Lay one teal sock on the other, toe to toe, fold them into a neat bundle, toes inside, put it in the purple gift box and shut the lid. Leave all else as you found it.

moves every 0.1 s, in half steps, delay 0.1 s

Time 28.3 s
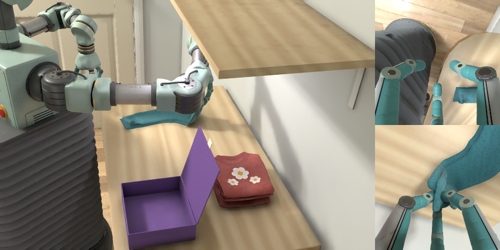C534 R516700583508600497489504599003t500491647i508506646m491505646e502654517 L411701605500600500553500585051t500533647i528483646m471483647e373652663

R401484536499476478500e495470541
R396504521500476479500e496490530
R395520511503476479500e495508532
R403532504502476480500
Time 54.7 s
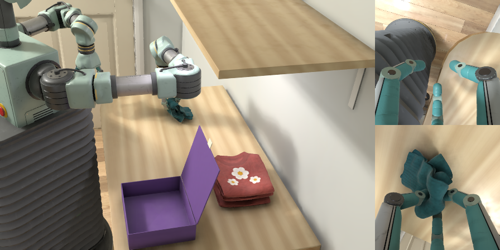C534 R488711595511599503403511478012t500479643i512505643m492504643e501648526 L411701605500600500553500585051t500533647i528483646m471483647e373651663

R517398503496500516500
R504396498497500512500
R484398491497500510500
R466402483
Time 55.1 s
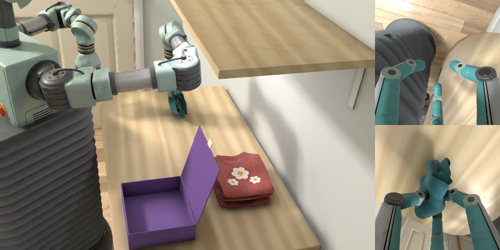C534 R491697596502600501402503478012t500479643i512505643m492504643e501641526 L411701605500600500553500585051t500533647i528483646m471483647e373651663

R456414480
R458430481
R467452486500500500500
R480472491
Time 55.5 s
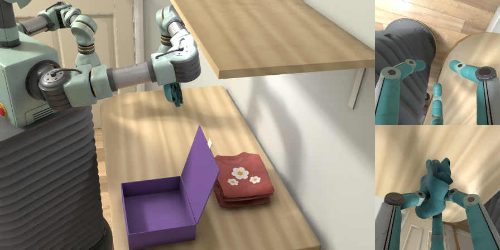C534 R486683594500600500402500478012t500480643i512505643m492504643e500633525 L411701605500600500553500585051t500533647i528483646m471483647e373651663

hold
hold
hold
hold
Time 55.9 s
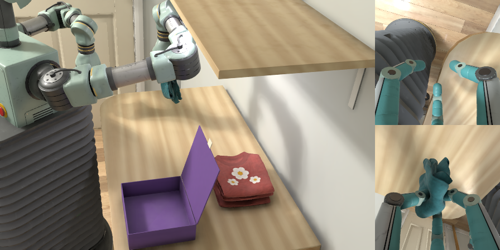C534 R484680592500600500402500478012t500480643i512505643m492504643e499631524 L411701605500600500553500585051t500533647i528483646m471483647e373651663

hold
hold
hold
hold
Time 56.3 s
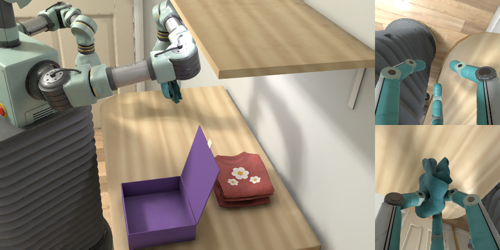C534 R484680592500600500402500478012t500479643i512505643m492504643e499631524 L411701605500600500553500585051t500533647i528483646m471483647e373651663

hold
hold
hold
hold
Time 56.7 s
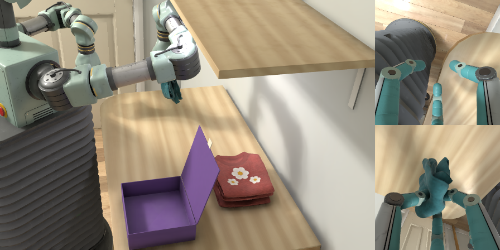C534 R484680592500600500402500478012t500479643i512505643m492504643e499631524 L411701605500600500553500585051t500533647i528483646m471483647e373651663

hold
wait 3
B500500498
B498502489
B496504474
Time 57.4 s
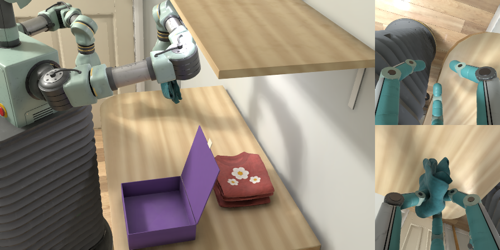C534 R484680592500600500402500478012t500479643i512505643m492504643e499631524 L411701605500600500553500585051t500533647i528483646m471483647e373651663

Ri469484475 B493507456
B491510442
B490512432
Rt500523487 B489513426
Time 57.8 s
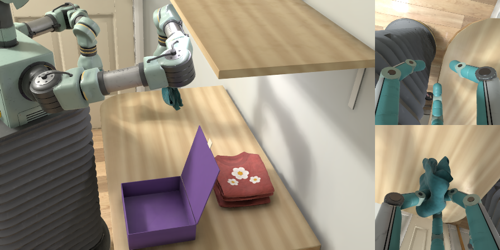C534 R486680579500600500401500488012t500479643i512505643m492504643e493631510 L414701599500600500561500579051t500533647i528483646m471483647e383651661

R496496502 B489513424
B489512426
B490511434
B492509445
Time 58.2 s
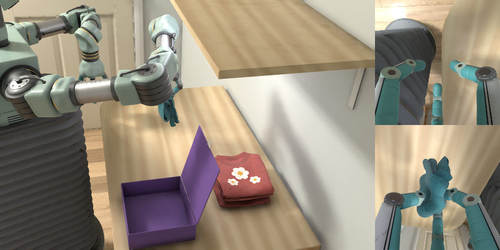C534 R484680554500600500400500509012t500479643i512505644m493505643e478631484 L418701588500600500576500565051t500533647i528483646m471483647e400651655

B494507460
B497504477
hold
hold
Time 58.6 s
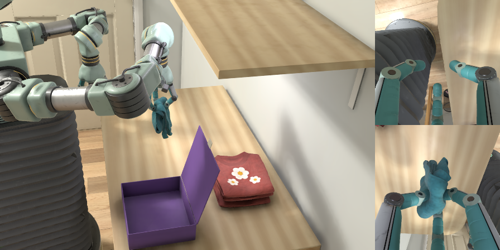C534 R481680539500600500402500521012t500479643i513504644m494505643e466631471 L419701581500600500584500555051t500533647i528483646m471483647e410651649

hold
hold
hold
hold
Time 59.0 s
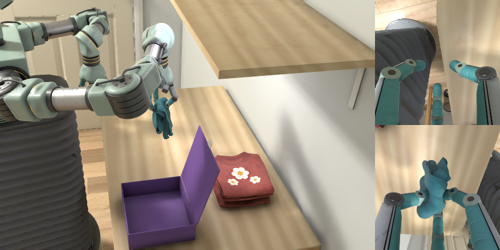C534 R481680539500600500402500521012t500479643i513504644m494505643e466631471 L420701581500600500583500555051t500533647i528483646m471483647e410651649

hold
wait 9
R497496489500506500500
R495496472500512500500
R495496444500524500500
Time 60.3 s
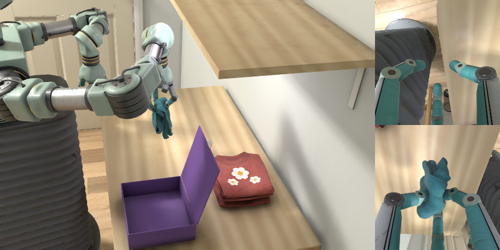C534 R481680539500600500402500521012t500479643i513504644m494505643e466631471 L420701581500600500583500555051t500533647i528483646m471483647e410651649

R495494416500534500500i468485474m528482474
R495492393500544500500
R493492376500550500500
R491492368500554500500t500524487
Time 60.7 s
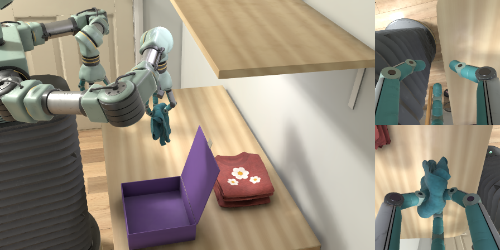C534 R481680528500600500406500535011t500479643i513504644m495505643e463633461 L420701581500600500583500555051t500533647i528483646m471483647e410651649

R492492366500556500500
R493492364498558499500
R494492365498556499500
R500492364498554499500
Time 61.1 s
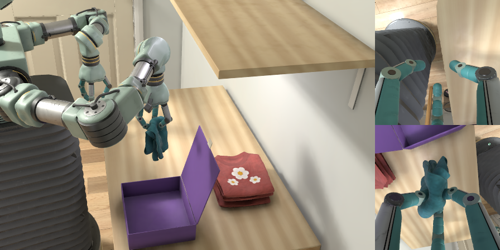C534 R480679508500600501420500560011t500479643i514503644m496505642e454636444 L420701581500600500583500555051t500533647i528483646m471483647e410651649

R506492365498550499500
R515494366497548498500
R521494367495544497500
R526494370494542499500
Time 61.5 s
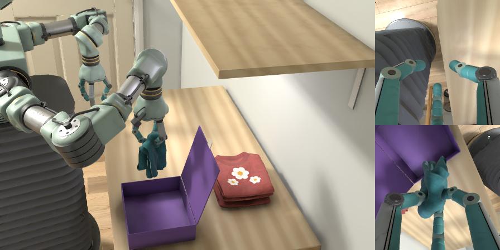C534 R480678487501600500439500580011t500479643i514503644m496505642e443640431 L420701581500600500583500555051t500533647i528483646m471483647e410651650

R529494369492540498500
R529494369492540498500
R530496372493540496500
R526506386495536497500
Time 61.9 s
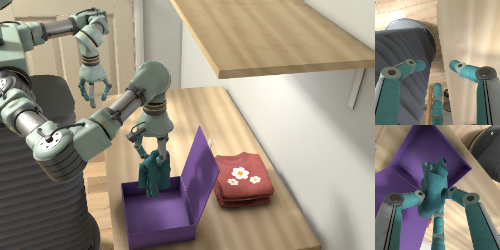C534 R485678467501600497458503591011t500479643i514502644m497505642e435643424 L420701581500600500583500555051t500533647i528483646m471483647e410651650

R521522404495530497500
R513546434497520498500
R507566460497512498500m525482475
R501582482
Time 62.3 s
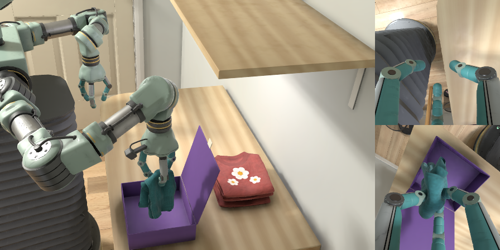C534 R489681451501600494474506596011t500479643i514502643m497505642e431646421 L420701581500600500583500555051t500533647i528483646m471483647e410651650

R497590501498504499500
R495588513
R491582525i466487474
R489574535
